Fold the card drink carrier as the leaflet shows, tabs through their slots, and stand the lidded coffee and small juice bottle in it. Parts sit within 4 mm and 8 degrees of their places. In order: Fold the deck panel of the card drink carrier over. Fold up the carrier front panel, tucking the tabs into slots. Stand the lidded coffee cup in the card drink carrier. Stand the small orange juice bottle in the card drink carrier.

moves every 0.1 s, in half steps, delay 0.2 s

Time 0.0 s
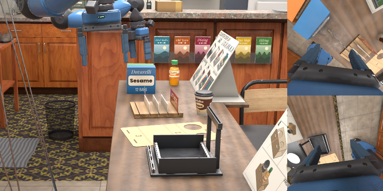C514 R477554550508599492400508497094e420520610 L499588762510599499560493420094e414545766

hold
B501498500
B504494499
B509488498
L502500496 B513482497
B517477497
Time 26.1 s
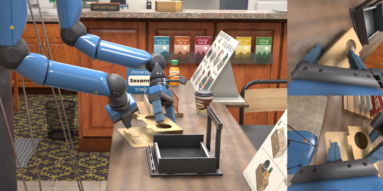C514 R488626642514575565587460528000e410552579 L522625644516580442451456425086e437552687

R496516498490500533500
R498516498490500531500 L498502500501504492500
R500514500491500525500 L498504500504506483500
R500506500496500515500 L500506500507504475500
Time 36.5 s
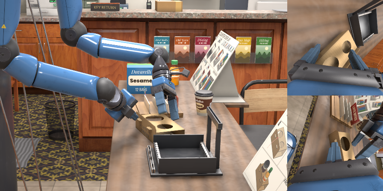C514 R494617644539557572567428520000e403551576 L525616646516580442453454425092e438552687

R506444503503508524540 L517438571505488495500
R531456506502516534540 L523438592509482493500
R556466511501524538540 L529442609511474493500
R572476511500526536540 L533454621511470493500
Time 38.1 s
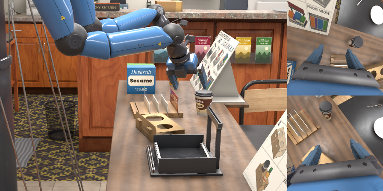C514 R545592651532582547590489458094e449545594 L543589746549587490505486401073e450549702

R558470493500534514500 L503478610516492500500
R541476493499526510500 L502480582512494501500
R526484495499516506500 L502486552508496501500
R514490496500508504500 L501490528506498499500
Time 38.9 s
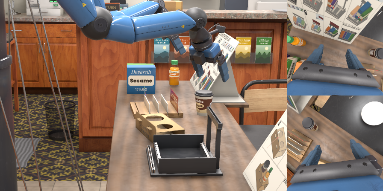C514 R561584649534587536573501431094e467534600 L544582778550587507514500401073e459542717

hold
R500500500 B500502500
B499508501
B498516502
L499502506 B497525502
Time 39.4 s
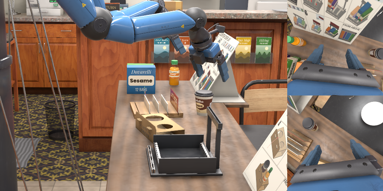C514 R561584650534587536573500431094e466534600 L544582778550586508515500401073e459542717

B496532503
B495538504
B495542504
B495545504
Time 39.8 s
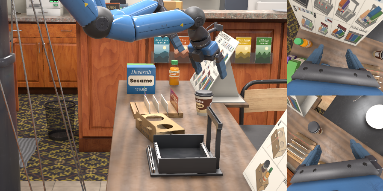C514 R561584663534587537573501432094e467534611 L543582791550586508515501401073e459542728

B495545504
B495543504
B495540504
B495536503
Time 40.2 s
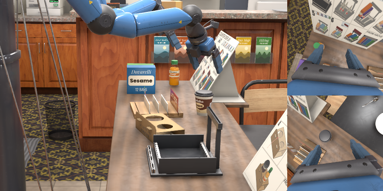C514 R561584683533587537574500433094e467534631 L542583811549586508517500401073e458542748

B496531503
B497523502
B498515501
hold
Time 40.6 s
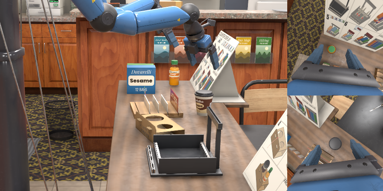C514 R561584703533587537575500434094e468534648 L540583831549587509518500402073e457542765

hold
hold
hold
hold
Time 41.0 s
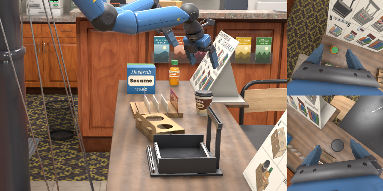C514 R561584705533587537575500434094e468534652 L540583833549587509518500402073e457542769

hold
hold
L500500500
hold
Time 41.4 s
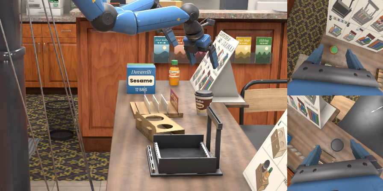C514 R561584705533587537575500434094e468534652 L540583833549586509518500402073e457542769

hold
R500502498 L500502498
R500516500e500516500 L498516500e500516500
R500532502e500534500 L498534502e500534500
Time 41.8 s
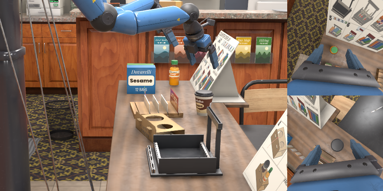C514 R561584705533587537575500434094e468534652 L540582832549586509518500402073e457542769

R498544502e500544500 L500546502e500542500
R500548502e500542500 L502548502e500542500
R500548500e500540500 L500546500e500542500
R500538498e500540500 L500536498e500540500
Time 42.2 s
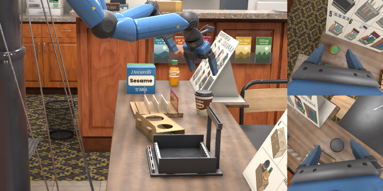C514 R561592705533587537575500434094e468540652 L540591833549587509518500402073e457548769

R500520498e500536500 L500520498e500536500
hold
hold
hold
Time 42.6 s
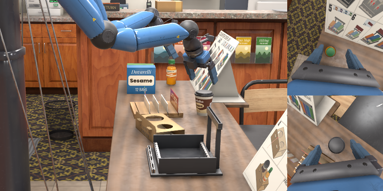C514 R561599705533587537575500434094e468549652 L540598832549586509518500402073e457557769

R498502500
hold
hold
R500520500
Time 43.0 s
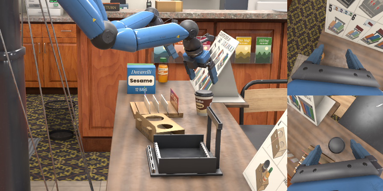C514 R561599705533587537575500434094e468549652 L540597832549586509518500402073e457557769

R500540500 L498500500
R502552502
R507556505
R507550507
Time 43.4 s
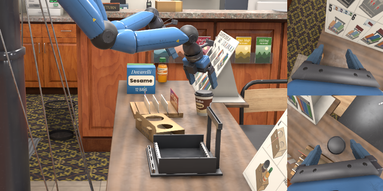C514 R561605705533587537575500434094e468549652 L540597832549586509518500402073e457557769

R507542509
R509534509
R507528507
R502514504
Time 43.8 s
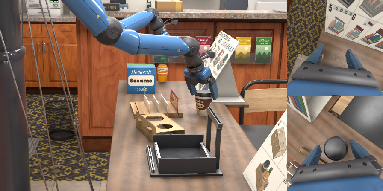C514 R563614706533587537575501434094e471546654 L540597832549587509518500402073e457557769

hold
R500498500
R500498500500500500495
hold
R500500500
